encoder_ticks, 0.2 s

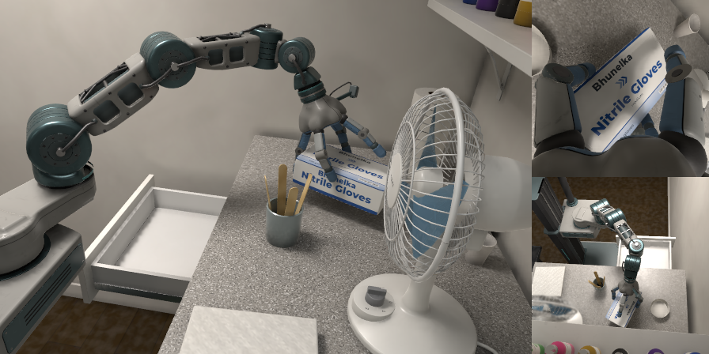R joints 14 42 49 46 43 56 98, 420 -602 406, -13 -48 -87, -96 26 0, 115, tips 0 -65 157, 98 0 156, 0 68 158, -112 0 147. Torso joints 582. Camera -472 -535 844, 87 10 -49, 15 -99 7
2208,2523,2606,2576,2538,2688,3158,115,0,-65,157,98,0,156,0,68,158,-112,0,147,582

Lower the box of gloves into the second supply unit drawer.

2066,2689,2563,2639,2446,2663,3160,100,0,-45,155,98,0,156,0,36,155,-106,0,151,582
